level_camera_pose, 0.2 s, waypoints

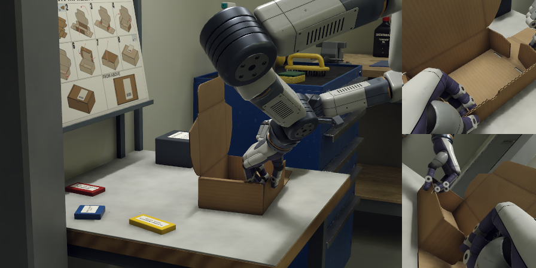R 179 418 1607, -41 80 -43, -50 -59 -63, 0, tips 21 44 80, 17 48 125, 7 44 75, -10 40 66, -22 39 60. L 158 422 1414, 24 92 32, 83 -3 -55, 0, tips 15 -40 124, 21 -53 125, 4 -50 124, -12 -47 121, -28 -49 108. Base. Camera 477, 0 22 98, 100 -1 0
R545604652459580457450441437000t500500500i500500500m500500500r500500500l500500500 L539605604524592532583497445000t500500500i500500500m500500500r500500500l500500500 B500500500

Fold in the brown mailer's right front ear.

R541609648467582453459442429000t501500500 L540607603525591532583497445000t498475488i500513494m501510494r501502499l497501500
